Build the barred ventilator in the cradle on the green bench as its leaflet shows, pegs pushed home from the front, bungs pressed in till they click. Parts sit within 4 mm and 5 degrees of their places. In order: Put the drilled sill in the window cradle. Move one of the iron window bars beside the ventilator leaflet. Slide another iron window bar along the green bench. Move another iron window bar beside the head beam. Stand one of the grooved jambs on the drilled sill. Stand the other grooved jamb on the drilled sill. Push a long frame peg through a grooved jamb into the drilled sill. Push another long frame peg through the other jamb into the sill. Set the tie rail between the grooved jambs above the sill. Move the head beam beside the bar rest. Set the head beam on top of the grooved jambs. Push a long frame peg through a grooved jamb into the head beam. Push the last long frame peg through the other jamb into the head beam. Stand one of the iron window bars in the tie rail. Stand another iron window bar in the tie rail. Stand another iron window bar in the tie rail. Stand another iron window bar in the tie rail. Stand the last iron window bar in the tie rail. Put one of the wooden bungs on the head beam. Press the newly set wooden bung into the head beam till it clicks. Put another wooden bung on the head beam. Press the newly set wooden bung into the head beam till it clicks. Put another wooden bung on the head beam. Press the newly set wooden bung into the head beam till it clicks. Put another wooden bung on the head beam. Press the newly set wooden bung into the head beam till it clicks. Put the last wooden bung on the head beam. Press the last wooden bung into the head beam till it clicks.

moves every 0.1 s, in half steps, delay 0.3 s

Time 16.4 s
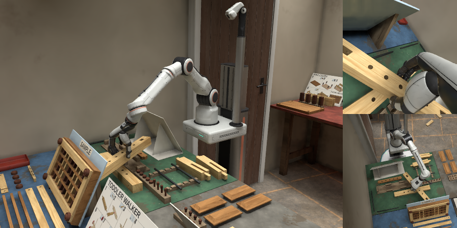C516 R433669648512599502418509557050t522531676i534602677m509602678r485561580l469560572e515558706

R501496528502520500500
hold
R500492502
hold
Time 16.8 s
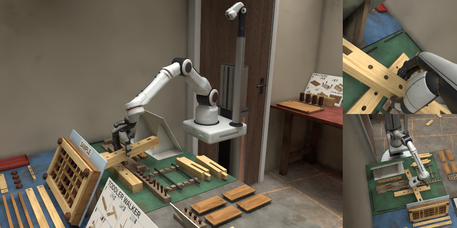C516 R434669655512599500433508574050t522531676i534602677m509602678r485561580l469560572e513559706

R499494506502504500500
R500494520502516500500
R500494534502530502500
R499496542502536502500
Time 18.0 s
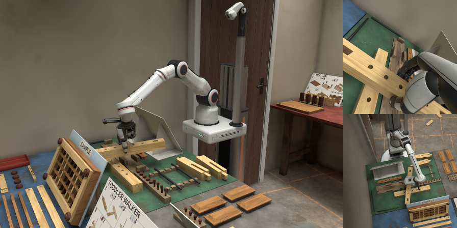C516 R432669671508600499477503597050t522531676i534602677m509602678r485561580l469560572e507563708

R490500545502536500500
R491500543502534500500
R490498545502536500500
R491498543502536502500
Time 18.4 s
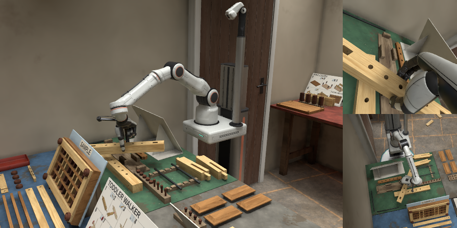C516 R430670680507600499505501600050t522531676i534602677m509602678r485561580l469560572e502566710

R491498543502536502500
R491496543502536502500
R491496543502534502500
R493498543502536500500
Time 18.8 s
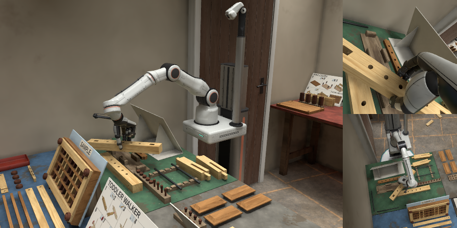C516 R428671689505600498532500595050t522531676i534602677m509602678r485561580l469560572e497568714

R493498543502536500500
R493498541502534502500
R495498542502534502500
R495504542502536502500
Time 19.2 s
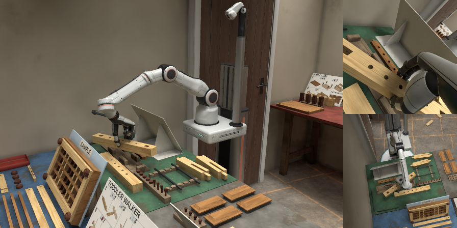C516 R426672698503600499557499582050t522531676i534602677m509602678r485561580l469560572e492570719

R495514540502534502500
R498526532502526502500
R499534522500518502500
R501522510500510500500
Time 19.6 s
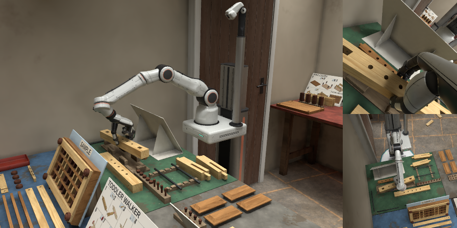C516 R424673707501600500577499563050t522531676i534602677m509602678r485561580l469560572e488572724

hold
hold
hold
hold
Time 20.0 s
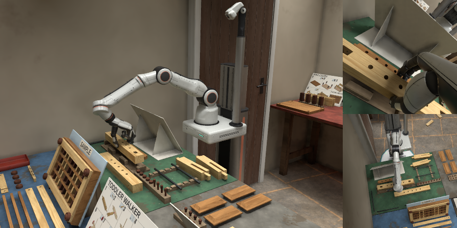C516 R423680711501600501584499554050t522531676i534602677m509602678r485561580l469560572e485575727

R504494500
hold
R504494500
hold
hold
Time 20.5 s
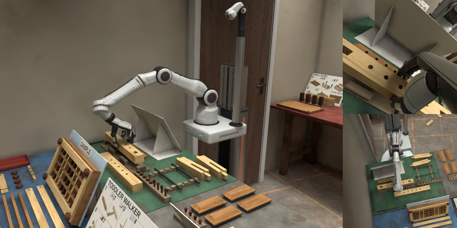C516 R424680711501600500584499554050t522531676i534602677m509602678r485561580l469560572e485575727

hold
R502496500
R500502502500500502500
R500506502500498502500
R500506502
R500504502498498502500
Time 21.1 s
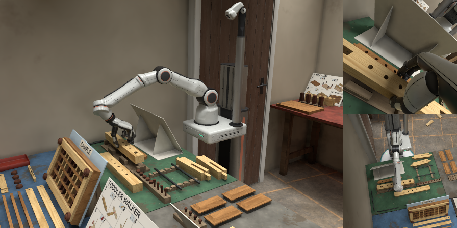C516 R424680711500600500584499554050t522531676i534602677m509602678r485561580l469560572e485575727

R500504502
R502502502
R502504500
R502504500
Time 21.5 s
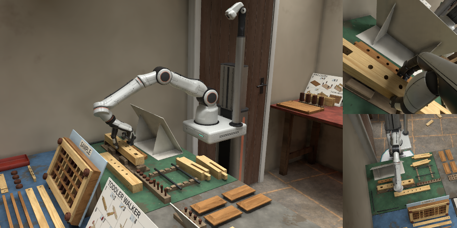C516 R423683711499600500584501555050t522531676i534602677m509602678r485561580l469560572e485575727

R502504500
R502502502
R502504502
R502504500
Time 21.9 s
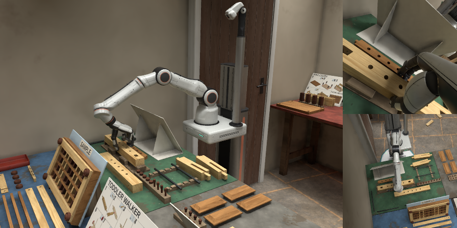C516 R423685711499600500584501555050t522531676i534602677m509602678r485561580l469560572e484576727

R500504500
R500504500
R502506502
R502506502
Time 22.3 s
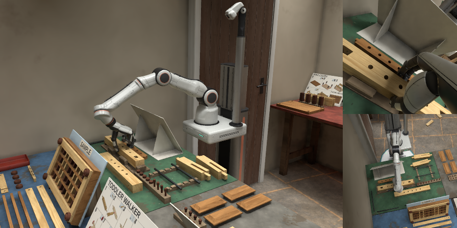C516 R423687711499600500584501555050t522531676i534602677m509602678r485561580l469560572e484577727

R502504502
R500504500
R502504500
R502504500
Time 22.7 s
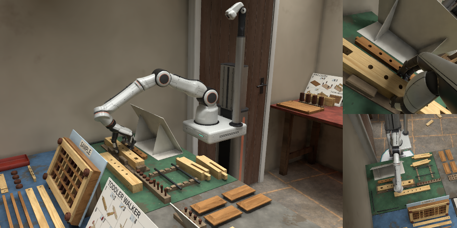C516 R423690711499600500584501555050t522531676i534602677m509602678r485561580l469560572e483579726

hold
Rt502541487m499480494
hold
hold
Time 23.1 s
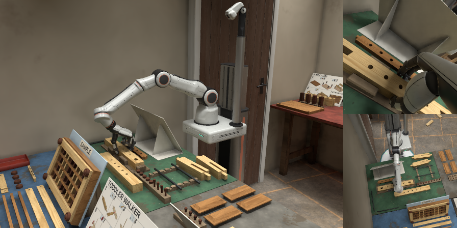C516 R423691711499600500584501555050t522531676i534602677m509602678r485561580l469560572e483580726

R502504500t501524494i498489498m500489497
Rt500502500i500499500m500499500
Rt500499500i500501500m500501500
Rt500499500i500501500m500501500
Rt500499500i500502500m500502500
R502492502t500498500i500502500m500502500
R502464502t500492500i500507500m500507500r500498503l500499502
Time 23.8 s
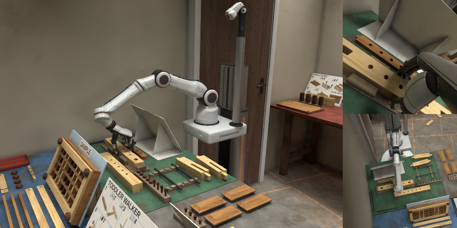C516 R423692711499600500584501555054t522529677i534604678m509604678r485561580l469560572e483580726

R502432502t499494500i500506500m500505500r500499505l501497507
R502414504498492500500t499497500i500502500r501496507l501498505
R505414509496482498500r500498508l502497505
R507434511495474495500t500501500r500499506l501497504
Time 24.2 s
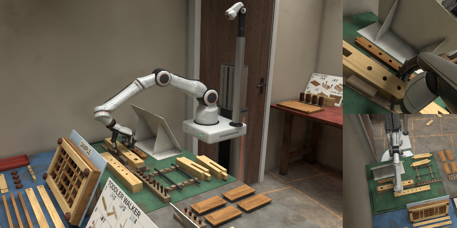C516 R423687711499600500584501555064t522524677i534609678m509609678r486559582l468559574e484578726

R507454511493468493500r500501505l501498504
R506472513493466493500r500500503
R508476515493466493500r500500502l500501502
R508478513493466493500l500501502
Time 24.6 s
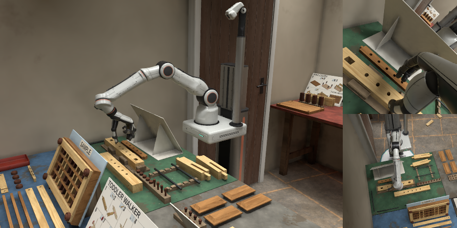C516 R424671712501600495574502567066t521523677i534609678m509610678r486557591l470554581e489567729

R508478513493466493500r500500501
R508478515493466495500
R508478515493466495500
R508478513493466493500
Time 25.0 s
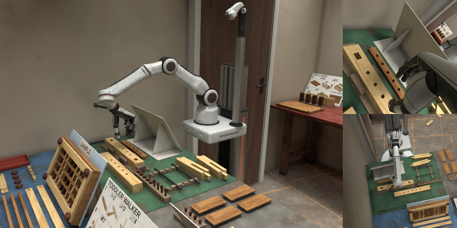C516 R426666715509599489554504584066t521523677i534609678m509610678r486557593l470555584e493561730

R508478513493466493500
R508478515493466495500
R508476515493466495500
R508476515493468495500
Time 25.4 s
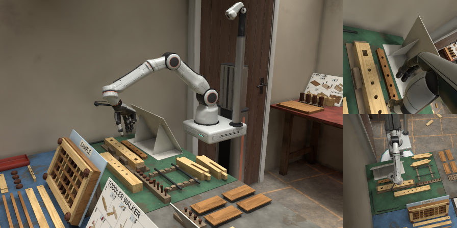C516 R428661717517598486531508595066t521523677i534609678m509610678r486557594l470555584e498555732

R508476515493468495500
R508476515493468495500
R508476513493466495500
R508478513493466495500
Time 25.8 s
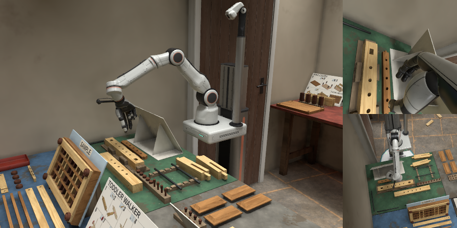C516 R430657720524596485506514599066t521523677i534609678m509610678r486557594l470555584e503549735

R509480511493470495500
R505486507496482498500
hold
hold
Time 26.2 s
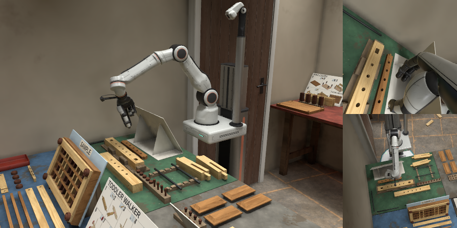C516 R432652723532594486481521596066t521523677i534609678m509610678r486557594l470555584e509543739

hold
R505490507496484498500
R508480513493470495500
R510476515491466495500
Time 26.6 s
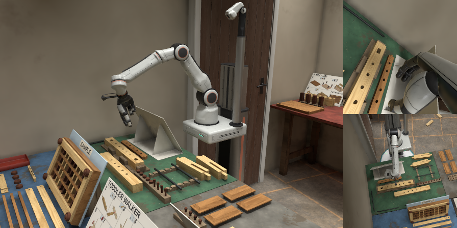C516 R432651724534593487476522595066t521523677i534609678m509610678r486557594l470555584e511542740

R508478513493466495500
R508478513493466495500
R510478513493466495500
R512480514490466497500
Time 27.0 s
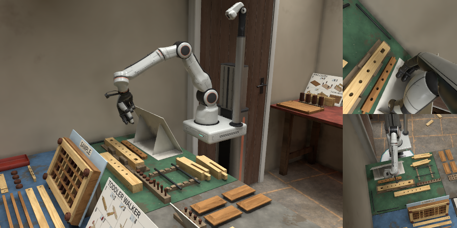C516 R434647726540591490458528586066t521523677i534609678m509610678r486557594l470555584e515539742

R511480511490466497500
R510480513493468495500
R512480514492468497500
R512480514490466497500
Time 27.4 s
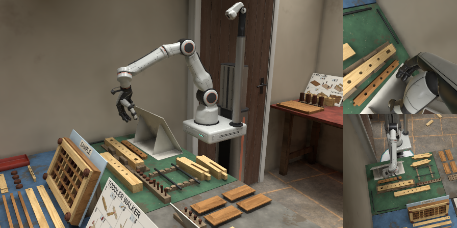C516 R436643729545589495438536570066t521523677i534609678m509610678r486557594l470555584e520535746

R513480512490466497500
R512482514490466497500
R514480514490466497500
R514480514492468497500
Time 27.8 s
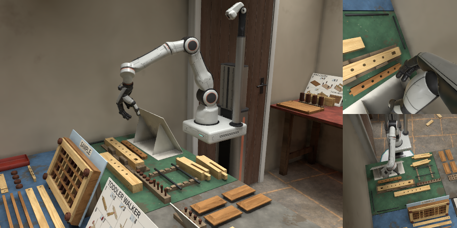C516 R438639732549587502423542549066t521523677i534609678m509610678r486557594l470555584e526532749

R514480514492466499500
R517482512490466497500
R516480514490468497500
R514480514492468497500
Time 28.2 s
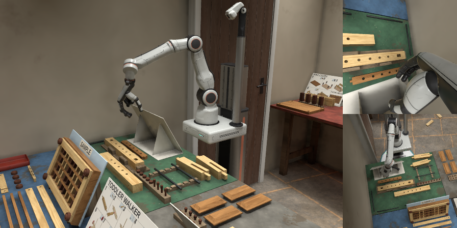C516 R441635735550586509415546524066t521523677i534609678m509610678r486557594l470555584e532530752

R516480514492466497500
R514480514493466495500
R516480514491466495500
R517480512490466497500
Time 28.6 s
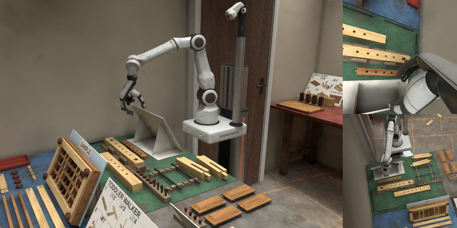C516 R444631738548586517413549498066t521523677i534609678m509610678r486557594l470555584e537529755

R519484512492468497500
R520490515493466495500
R520496517493468495500
R522512517492476497500
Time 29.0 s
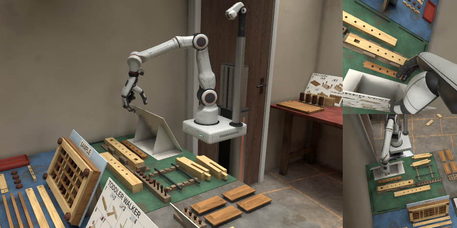C516 R447627741545586524418550472066t521523677i534609678m509610678r486557594l470555584e542528757

R524524517494482499500
R517518510
hold
hold
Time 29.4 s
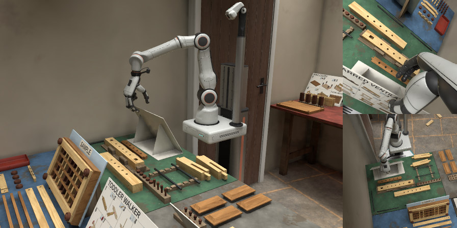C516 R452628745541587528428550453066t521523677i534609678m509610678r486557594l470555584e545527758

R513524510500500498500
R524546517
R524546515
R517534510500500500500
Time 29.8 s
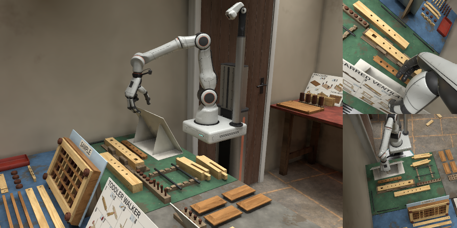C516 R453630746540587529429550451066t521523677i534609678m509610678r486557594l470555584e546527759

R509518505
hold
hold
hold
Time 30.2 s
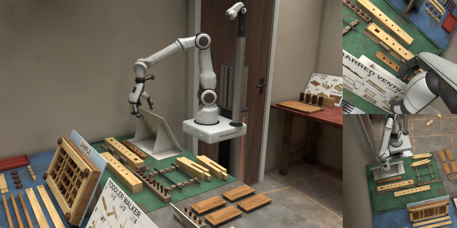C516 R458639748542586529429551451066t521523677i534609678m509610678r486557594l470555584e546527759

Rt500503500i500498500m500497500
Rt500505500i500495500m500495500
Rt500505500m500495500
Rt500504500i500496500m500495500
Rt500504500i500496500m500495500
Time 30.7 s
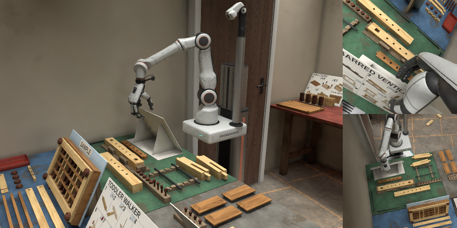C516 R458640749541586529429550451063t522525677i534608678m509608678r486557594l470555584e546527759

Rt500504500i500496500m500495500
Rt500504500i500496500m500495500
Rt500504500i500496500m500495500
Rt500504500i500496500m500495500
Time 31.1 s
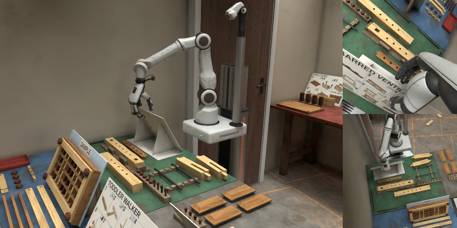C516 R458640749541586529429550451050t522530677i534602678m509601678r486557594l470555584e546527759

Rt499505500i500496500m500495500
Rt499505500i500496500m500495500
Rt500505500i500496500m500495500
Rt500505500i500496500m500495500
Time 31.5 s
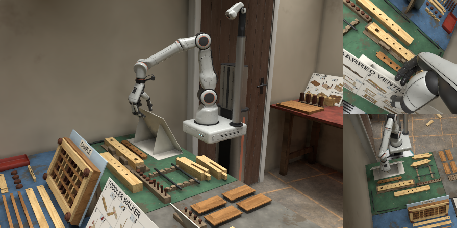C516 R458640749541586529429550451040t522535677i534597678m509595678r486557594l470555584e546527759

Rt500505500i500496500m500495500
Rt500505500i500496500m500495500
Rt500505500i500496500m500495500
Rt500505500i500496500m500495500
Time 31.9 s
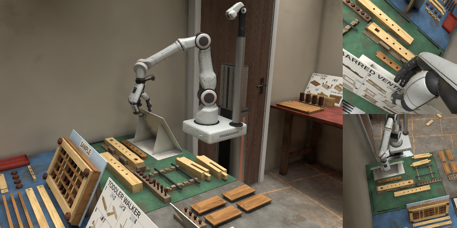C516 R458640749541586529429550451027t521542677i534592678m509588678r486557594l470555584e546527759

Rt500505500i500496500m500494500
Rt500505500i500496500m500494500
Rt500505500i500496500m500494500
Rt500505500i500495500m500495500
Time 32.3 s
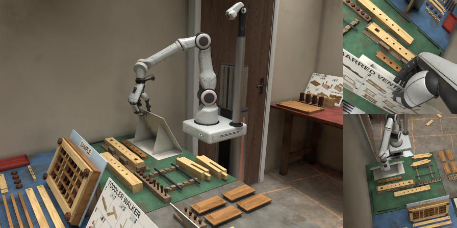C516 R458640749541586529429550451015t522548677i534586678m509581678r486557594l470555584e546527759

Rt500505500i500495500m500499499
Rt500501500i500495500
Ri500495500
Ri500495500
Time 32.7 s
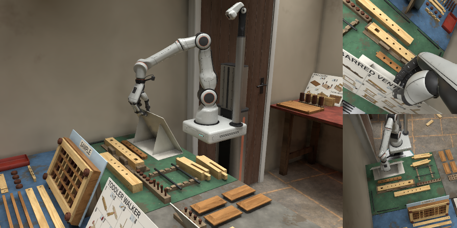C516 R458640748541586529429550451003t522554677i534581678m509576679r486557594l470555584e546527759

Rt501511497i499497499m500495498r500500498l501500499
Rt502522493i497493497m499491496r500500496l501501497
Rt503529489i496489495m499487494r500500496l501501496
R502498502i497489495r500500496l501501496
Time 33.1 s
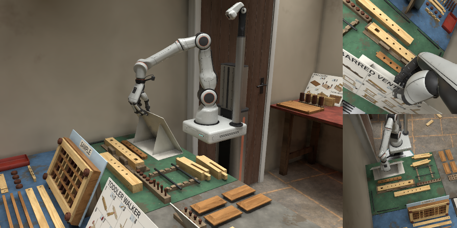C516 R458640748541586529429550451001t522554677i534576679m509576678r486557594l470555584e546527759

R507498507t503527489i498488495m499486494r500500496l501501497
R513498510m498486493r500500496l500501497
R517498510r500501496l500501497
R517498512r500501496l500501497
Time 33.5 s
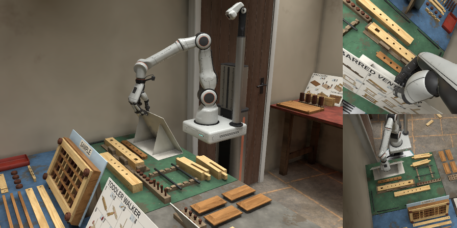C516 R458640749541586529429550450000t522557676i533576678m510576678r486557589l470556579e547527759

R517498512
R517498512r499501496l500501497
R517500512
R517502510
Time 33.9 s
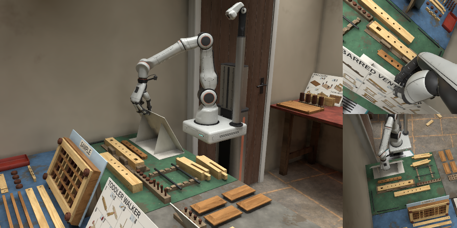C516 R461639751541587529429550451000t522557677i534576678m509575678r486558584l470558575e550527759

R511500507r500502499l500501499
hold
hold
Rr499502499
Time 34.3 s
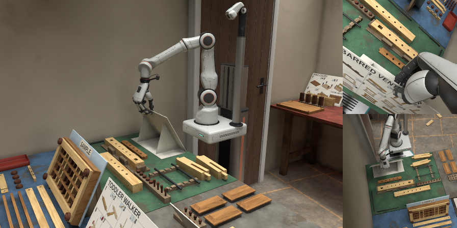C516 R465640753541587529429550450000t522557676i534576678m509575678r486558580l469559573e553526760

Rt502520492i498491496m499490495r500501499
Rt500507498i499497499m500497499
Rt500499500i500501500m500501500r500499500
Rt500499500i500501500m500501500
Rt500499500i500502500m500502500
Rt500498500i500502500m500502500
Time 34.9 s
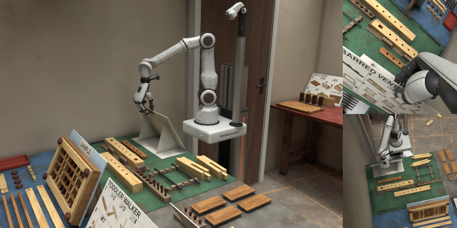C516 R465640754541586529429550451000t522556677i534577678m509576678r486560579l469560572e554526760

Rt500495500i500505500m500506500r500499502l500499502
Rt500489500i500510500m500511500r500496504l501496504
Rt500489500i500511500m500511500r500498508l501498504
Rl501498508
Rr500500504
Rr500500503l501499505
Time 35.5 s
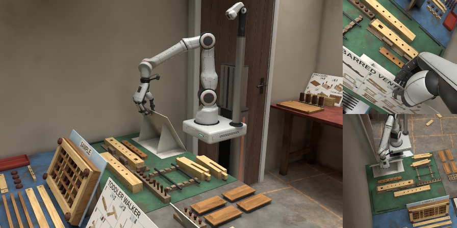C516 R465640754541586529429550451014t521549677i534584678m509584678r486558582l469558574e554526760

R498496498r500500503
R491480493r500500503l501500502
R483462488r500500503
R481458488r500500503l500500501
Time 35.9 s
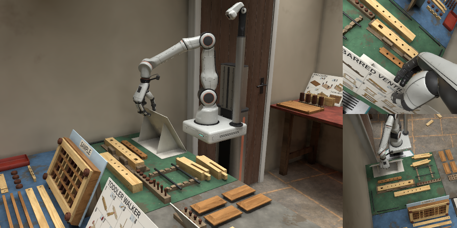C516 R465640754541586529429550451028t521542677i534591678m509591678r486557589l470556582e554526760

R485466490
R493482495
R498494498
hold
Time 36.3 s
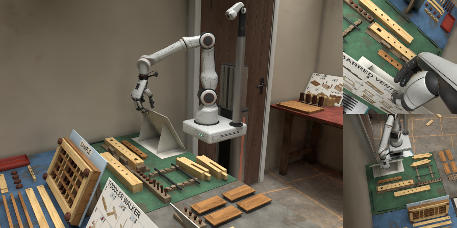C516 R462633751541587529429550451028t521542677i534591678m509591678r486557593l470556584e553526760

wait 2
Rt499494501i499509502m500495496
Rt499477503i496527504m498479479
Rt500458501i495543501m498474456
Rt501454497i492540497m501480443
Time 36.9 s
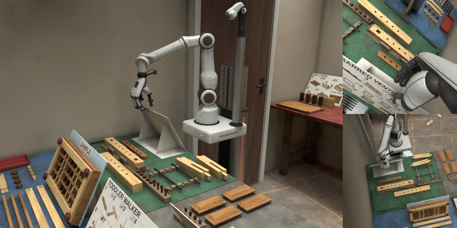C516 R461631751541586529429550451028t521541677i534592678m509591678r486557594l470555584e553526760

Rt501467495i492528494m502494456
Ri494512496
Rt500495499m500501492
Ri499501500m500500497
